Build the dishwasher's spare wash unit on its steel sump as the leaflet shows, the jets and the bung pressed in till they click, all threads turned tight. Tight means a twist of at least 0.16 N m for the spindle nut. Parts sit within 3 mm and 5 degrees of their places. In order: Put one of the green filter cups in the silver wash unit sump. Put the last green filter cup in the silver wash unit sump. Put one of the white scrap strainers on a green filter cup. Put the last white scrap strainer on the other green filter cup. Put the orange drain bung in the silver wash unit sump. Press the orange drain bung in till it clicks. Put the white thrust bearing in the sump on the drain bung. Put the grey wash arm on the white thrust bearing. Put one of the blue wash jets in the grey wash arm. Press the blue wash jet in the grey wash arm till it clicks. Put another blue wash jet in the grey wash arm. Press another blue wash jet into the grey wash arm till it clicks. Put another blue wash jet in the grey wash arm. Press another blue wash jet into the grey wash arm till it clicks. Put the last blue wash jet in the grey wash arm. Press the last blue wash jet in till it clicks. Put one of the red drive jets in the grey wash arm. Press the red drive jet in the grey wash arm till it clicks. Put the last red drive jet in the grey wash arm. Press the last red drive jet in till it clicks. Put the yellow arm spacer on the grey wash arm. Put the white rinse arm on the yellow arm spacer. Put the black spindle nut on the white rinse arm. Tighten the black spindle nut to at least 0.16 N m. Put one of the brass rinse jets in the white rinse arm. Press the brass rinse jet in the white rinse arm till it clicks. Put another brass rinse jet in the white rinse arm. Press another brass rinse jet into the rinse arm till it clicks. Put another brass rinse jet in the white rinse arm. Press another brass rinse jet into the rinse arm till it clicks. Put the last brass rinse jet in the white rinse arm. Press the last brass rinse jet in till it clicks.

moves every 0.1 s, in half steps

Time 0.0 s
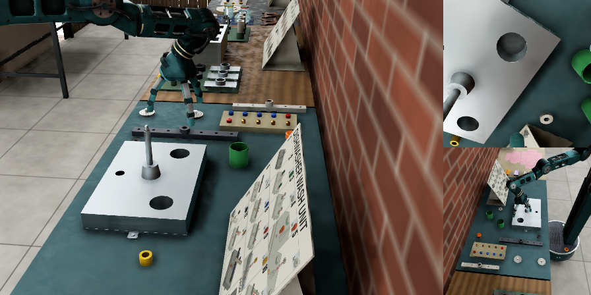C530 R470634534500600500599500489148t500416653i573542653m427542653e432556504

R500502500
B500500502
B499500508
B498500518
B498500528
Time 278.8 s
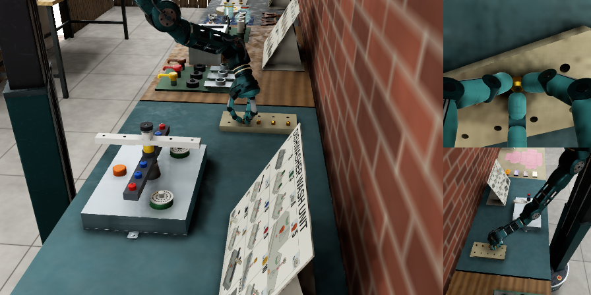C530 R518673597500600500445500583013t500484650i513507649m488507649e456583588

Ri507504504
hold
R500504500t500496502i505503502m496502502
Rt500496502
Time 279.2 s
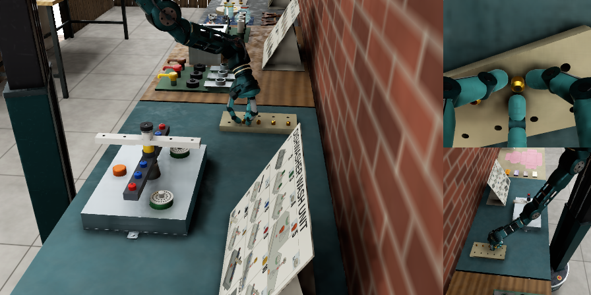C530 R518672597500600500445500583022t500480652i517510652m483510652e456582589

R500506500m496502502
R499508499i504502502
Rt500496502m496502502
Ri505503502m495503502
hold
R497510500t500495502i505503502
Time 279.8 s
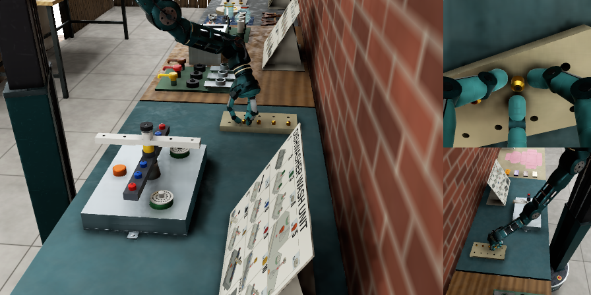C530 R518672597501600500445501583024t500480652i518510652m483510652e456582589

Rm495503502
hold
R496510499
R494506497t500494502m495503502
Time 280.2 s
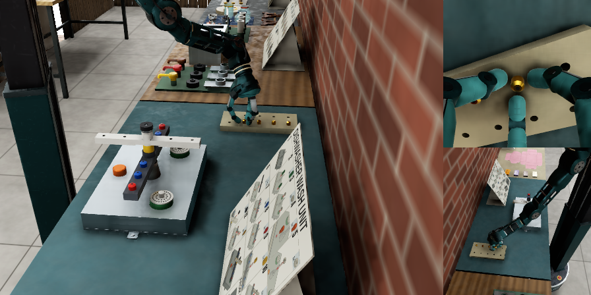C530 R518672597501600500445501583025t500480652i518510652m482510652e457582589

R493504496i505503503
R493504496
hold
Rt500499500i503502501
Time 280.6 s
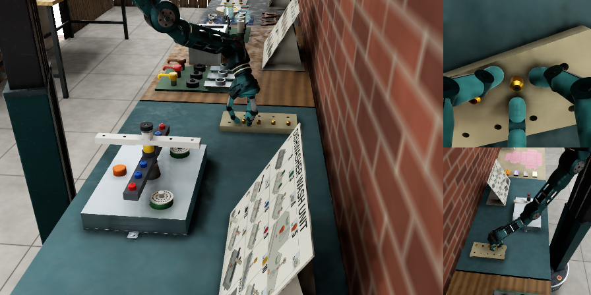C530 R518672597501600500445500583031t500475654i519511653m479512653e455583588

Rm499501501
Rt500501499m499500500
Rt500503499m500500501
Rt500503499i502501500m501500500
hold
Rt500503500i497498500m504498500
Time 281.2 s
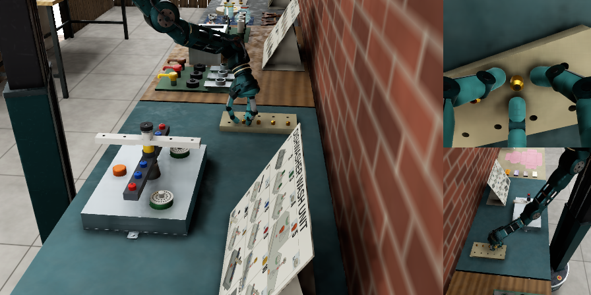C530 R518672597501600500445500583030t500478653i521512653m480512653e455583588

Rt500505500i495497499m506496499
Rt500505500i494497499
R497508497t500506500i494497499m507496499
Rt500505500i495497500m506496499
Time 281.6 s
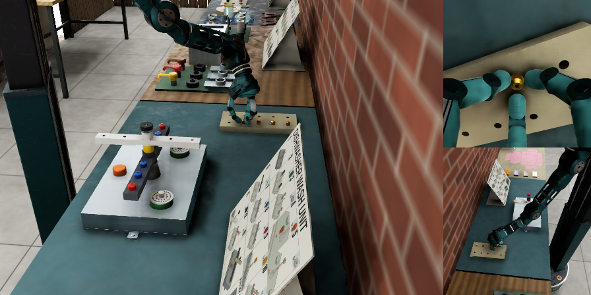C530 R518672597501600500445500583017t500484653i515508652m484509653e455583588

Rt500505500i496498500
Rt500501500i500500499m506497500
Ri500500499m505497499
Rm505497499
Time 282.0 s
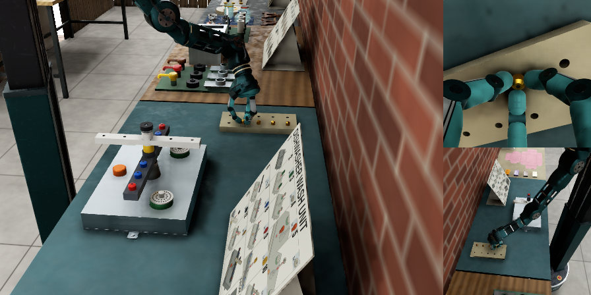C530 R518672597501600500445500583012t500486653i515508652m489506653e455583588

Rm505497499
Rm505497500
Rt500505498i494497497m505497497
R496506499t500511495i488493494m510494493
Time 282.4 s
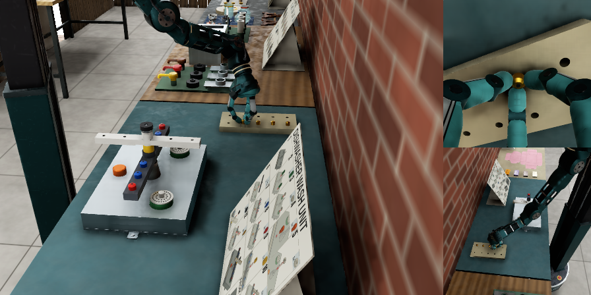C530 R518672597501600500445500583010t500486653i514508652m492505653e455583588

Rt500515492i483490490m515492489
R496504499
R496490499t500513493m513492491
R499474499
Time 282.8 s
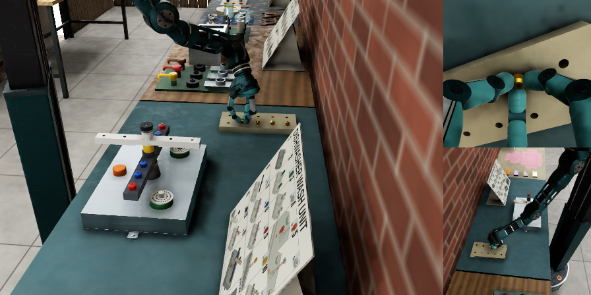C530 R518671597500600500445500583007t500488652i513508652m493504651e454584588

R507460499t500509496i489493494m508495495
R517452494499502499500i489493494
R524436479496504499500i489493494
R527424462496506499500i489493494
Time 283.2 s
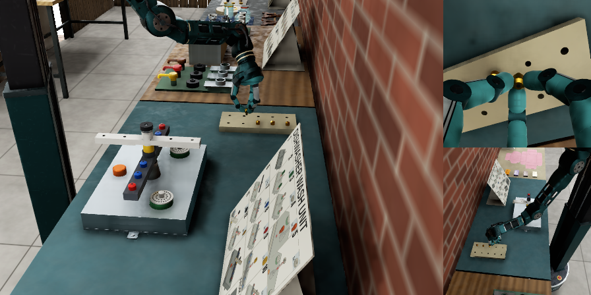C530 R521659594501600498446502584008t500487652i514508652m493504651e452585586

R522416438497512500500t500510495i489492494m509495494
R515416416497516500500t500511494i487491492m511494493
R502422401499518501500t500512493i486490491m512493492
R492432394499518501500t500513493i485490491m513493492
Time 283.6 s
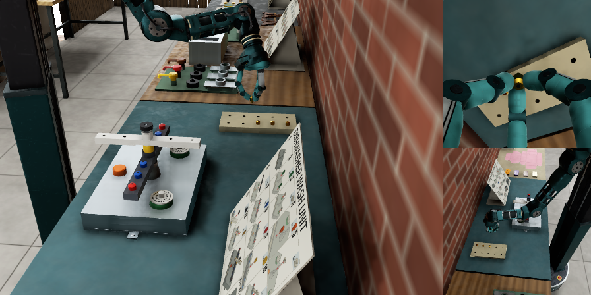C530 R523643579501600497455503589007t500488652i513508652m493504651e451587579

R481440388499518501500i485490491
R473448386499518501500i485490491
R463456387500520503500i485490491
R454460387500520503500i485489491
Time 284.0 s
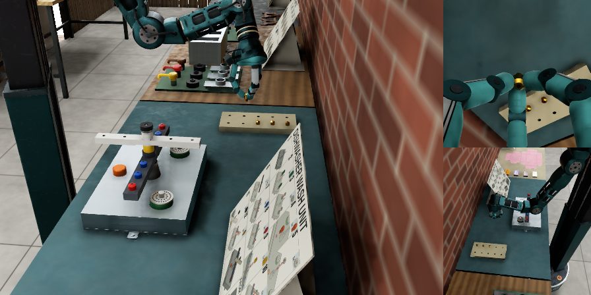C530 R518632555499600497467503594007t500488652i513508652m493504651e448589570

R446464390500520500500i485489491
R437468393500520500500i485489491
R427472397499522501500i485489491
R422476403499522501500i485489491
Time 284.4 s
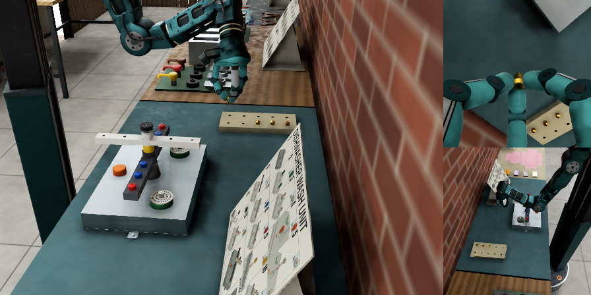C530 R505624533499600498482502598007t500488652i513508652m493504651e442592562

R413478408499522501500i485489491
R408480414499522501500i485489491
R399484423500522503500i485489491
R394488428499522501500i485489491
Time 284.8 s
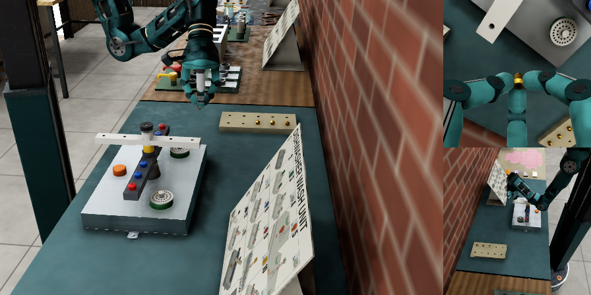C530 R483619513498600499500501600007t500488652i513508652m493504651e434594558

R388490437499522501500i485489491
R384492447497524503500t501513494i485489491
R384496458497524503500t501513494i485489491
R385500468497524503500i485488490
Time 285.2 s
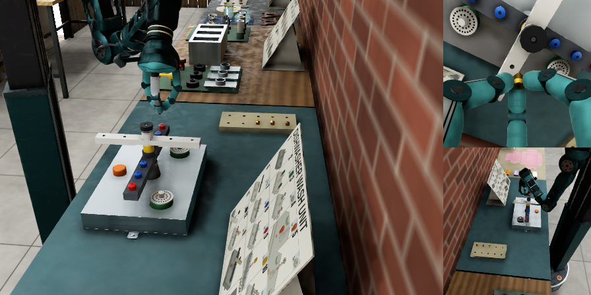C530 R461617503497600498515503599007t500488652i513508652m493504651e423597558

R385504479499524501500t501513493i485488490
R385510491499524501500t501513493i485488490
R384518503499524501500t501513493i485488490
R388528516499526501500t501513493i485488490
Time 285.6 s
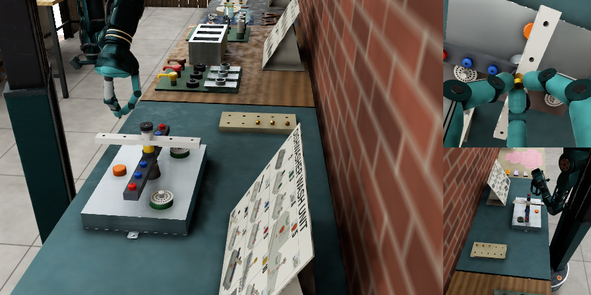C530 R437619501497600498532503595007t500488652i513508652m493504651e413598565

R412540529501522499500t501513493i486488490
R441548534503518497500t501513493i486488490
R469544528503510497500t501513493i486488490
R487536521501506499500t501513493i486488491
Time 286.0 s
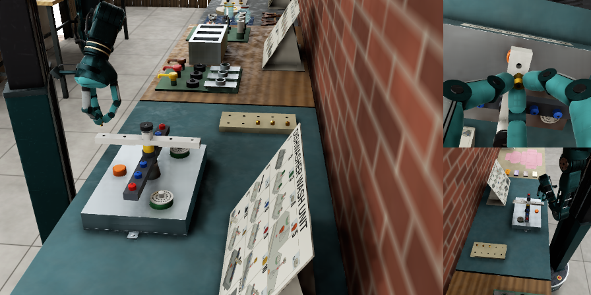C530 R423627507499600500544501590007t500488652i513508651m493504651e406598577

R499520510501502499500t501513493i486488491
R501508504t501513493i486488491m512493493
Ri486488491
R500502500t501513493i486488490
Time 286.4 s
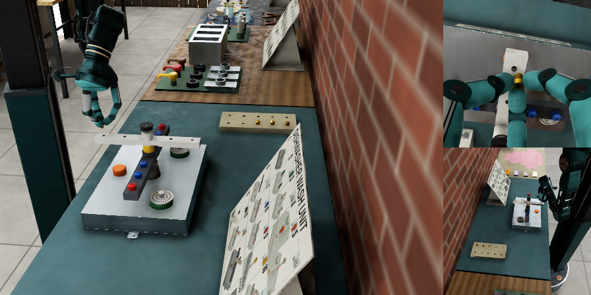C530 R423630509500600500545500590007t500488652i513508652m493504651e405597579

Rt501513493i486488490
Rt501513493i486488490
R501508499t501513493i486488491
R504516493t501513493i486488491
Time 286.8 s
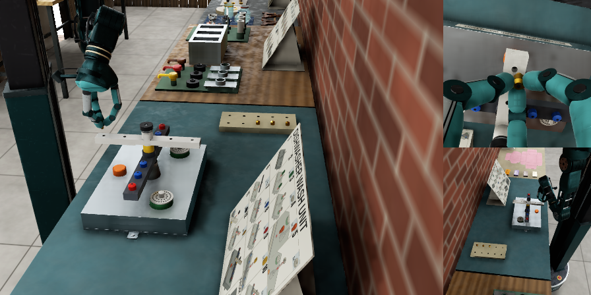C530 R423631508500600501545500590007t500488652i513508651m493504652e405597579

R503522492t501513493i486488491
R503520494t501513493i486487491m512494493
R501516499t501513493i486487491
R500514500t501513493i485487491m512494493
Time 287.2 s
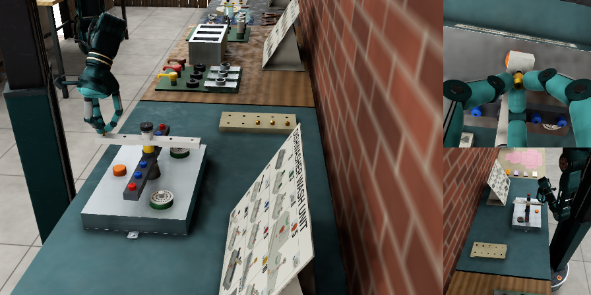C530 R424634507500600501545500590007t500488652i513508652m493504652e405597579

R499514501t501513493i485487490m512494493
R500512500t501513493i485487490m512494493
R500510500t501513493i486487490m512494493
Rt501513493i486487490m512494493
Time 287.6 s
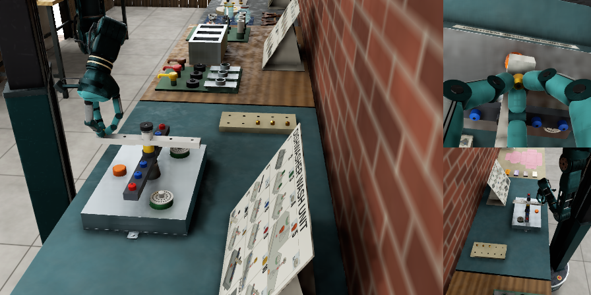C530 R424636507500600501545500590007t500488652i513508652m493504652e405597580

Rt501513493i486487490m511494493
Rt501513493i486487490
Rt501513493i486487490
Rt501507497i493493496m506497497
R500500500t500501500i499500500m501500500
Rt500499500i501500500m499500500
R500500500t500499500i501501500m499501500
R500498500t500498499i501501499m498501499
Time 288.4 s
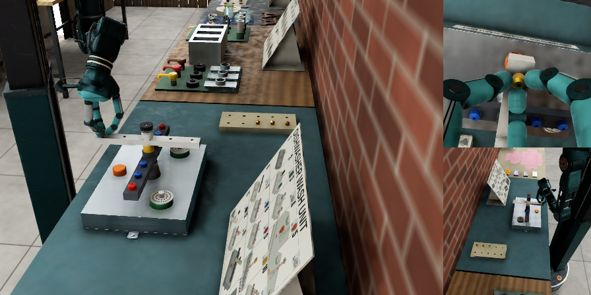C530 R424636507500600500545500590012t500486653i515509652m491505652e405597580

R500492500t500498499i502501499m498501499
R499488501t500496499i503502499m497502499
R497486503t500497500i502501500m495503500
R497488503i500500501m495503501
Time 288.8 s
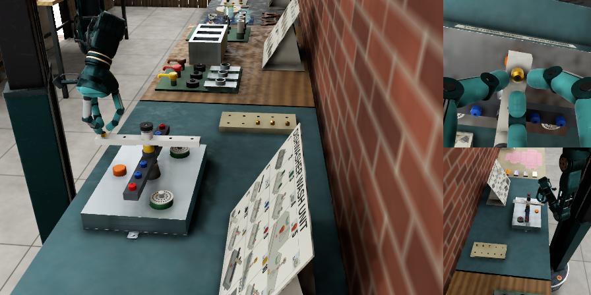C530 R423633508500600500545500590019t500482652i518510651m488507651e405597580

Ri498499501m496503501
R499500501
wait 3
Rt500502500i498499500m501499500
Rt500504500i496498500m503498500
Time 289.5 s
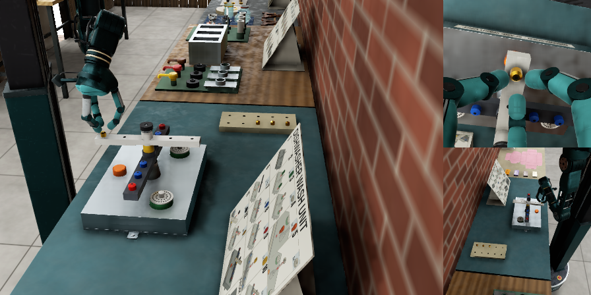C530 R423632508500600500545500590019t500482652i516509652m484509652e405597580

Rt500504500i496498500
Rt500504500i496498500m504498500
Rt500504500i496498500m504498500
Rt500504500i496498500m504498500
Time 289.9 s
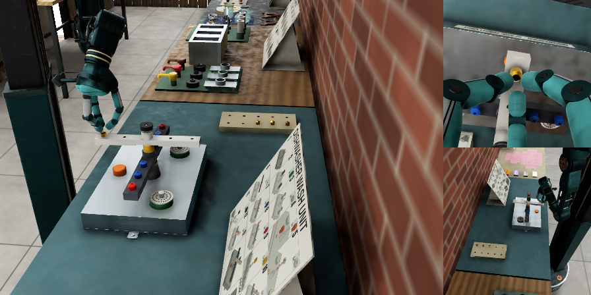C530 R423632508500600500545500590009t500487652i511506653m488507652e405597580

Rt500504500i496497500m504498500
Rt500504500i495497500m504498500
Rt500504500i495497500m504498500
Rt500504500m504498500
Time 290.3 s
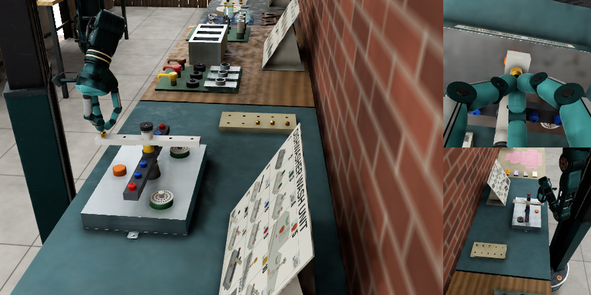C530 R423632508500600500545500590001t500491653i507504653m492505653e405597580

R500504500t500502499i496498498m503498499
R500512500t500505498i493496496m506497497
R500520500
R500524500
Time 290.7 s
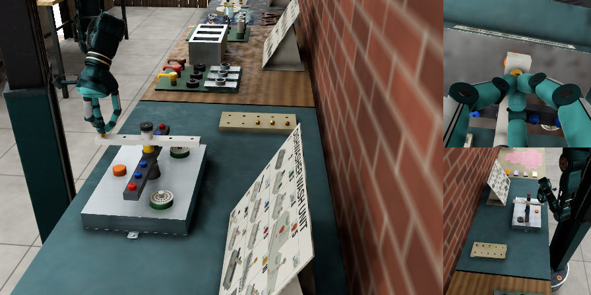C530 R423634508500600501544500590000t500492653i507504653m493504653e405597580

R500526500
R501532501t500507496i490494494m508495495
R501536501t500506497
R503534503503500500500i489494494
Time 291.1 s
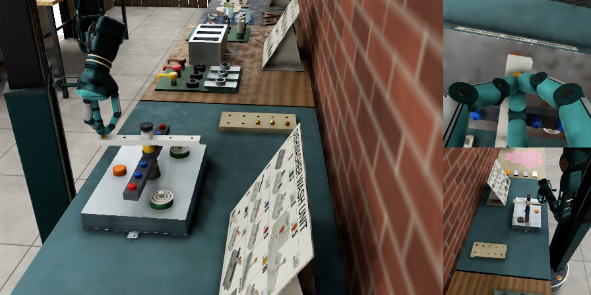C530 R423635507500600498545502590000t500494651i508504653m493504652e405597581

R501534504
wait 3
R501536504
hold
hold
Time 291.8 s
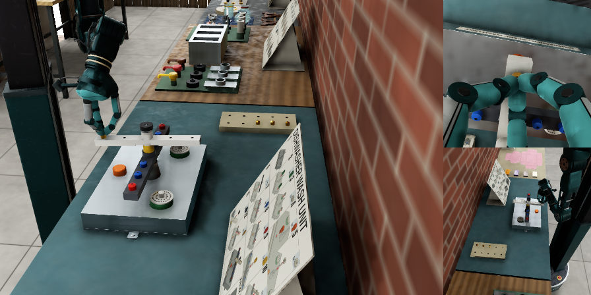C530 R423636507500600498545502589000t500494651i508504653m493504652e404597581

R503524506t500504499i491495495m506496496
R503512506t500496500i499499497m499501498
R501496504t500488501i508505499m491505500
R501480501t500486501i511506499m489507500
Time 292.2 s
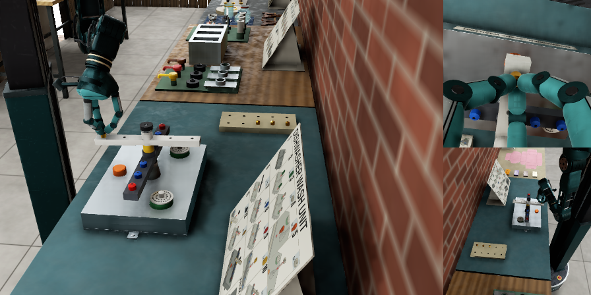C530 R423635508499600500545500589003t500490651i508505652m491505651e405597581

R501464493500498500500t500487501
R506458486499496501500t500495501
R521452473497488506500
R544448462496480507500t500501500
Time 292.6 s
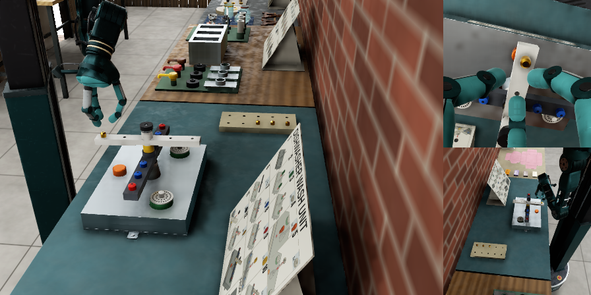C530 R426625504497600498539503592026t500478653i518510652m482510652e407598575

R576456457497468506500
R604470463499458507500
R623486475497452506500
R629496490497452503500
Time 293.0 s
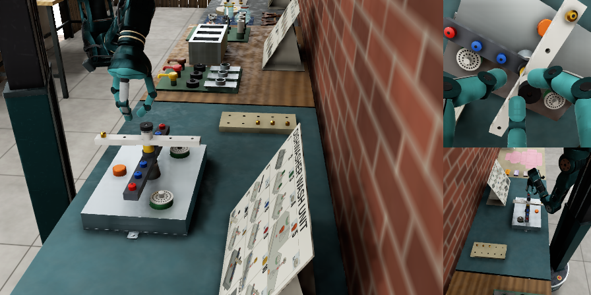C530 R448619497493600495510506599025t500479652i518511652m482511652e416598561

R627504505499454501500
R625510516499456501500
R625518528500456500500
R622522536500458500500
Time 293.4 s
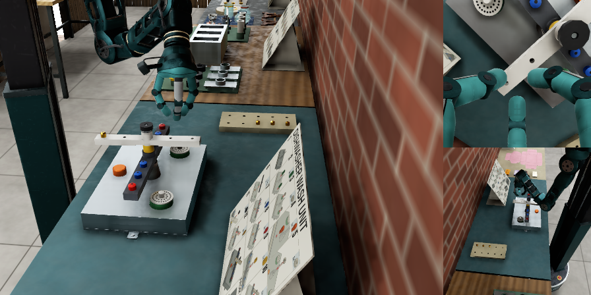C530 R474621501493599492478506597025t500479652i518511652m482511652e426596557

R619524548500458500500
R613526559499460499500
R608528567501460499500
R601530575501462499500
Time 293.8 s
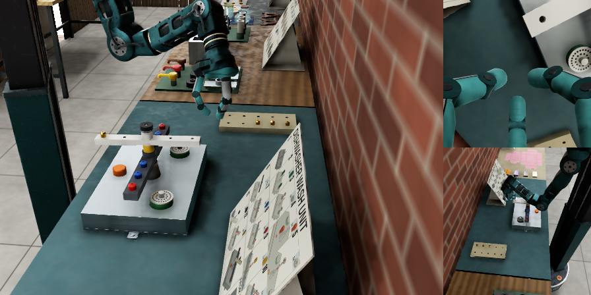C530 R497625513495599490451506587025t500479652i518511652m482511652e434594557

R595534583503462497500
R587536589503464497500
R581536594503466497500
R573538600504466499500
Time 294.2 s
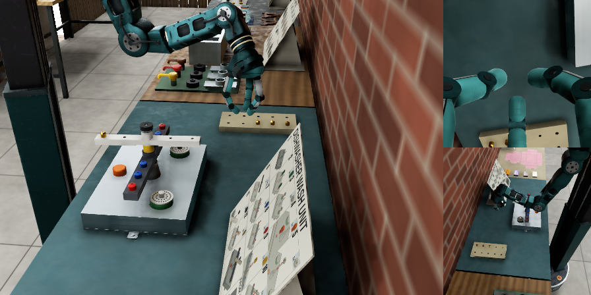C530 R516632532498600491430505571025t500479652i518511652m482511652e441592561

R564540606504466499500
R557542610504466499500
R549542610504468499500
R540544613504468499500
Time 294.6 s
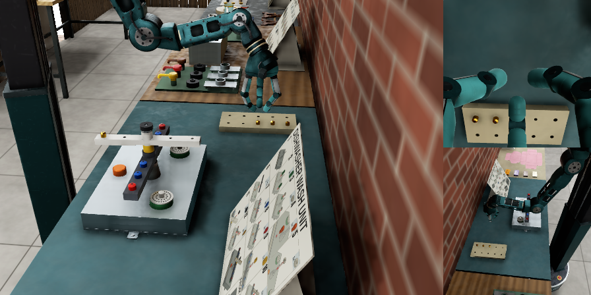C530 R526640552499600492416504555025t500479652i518511652m482511652e446590567

R530548617506470500500
R522550617507470499500
R513550614507472499500
R505548609506472500500
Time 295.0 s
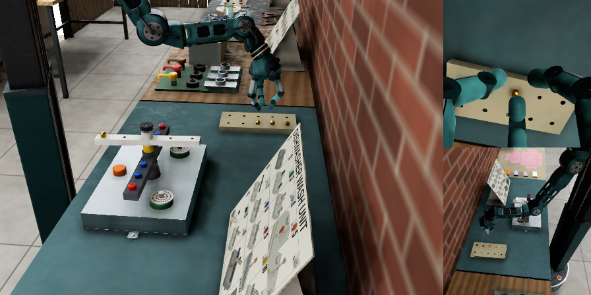C530 R532651579501600496406502533025t500479652i518511652m482511652e450589574

R496544595506476500500
R493538578506482500500
R493530555504488501500
R495522537504490501500
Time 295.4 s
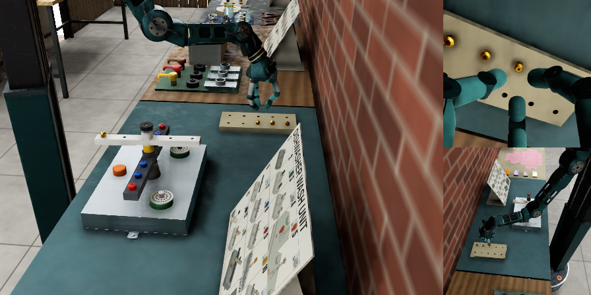C530 R530658594500600499402500521025t500479652i518511652m482511652e451587580

R496512518
hold
hold
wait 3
R500504497
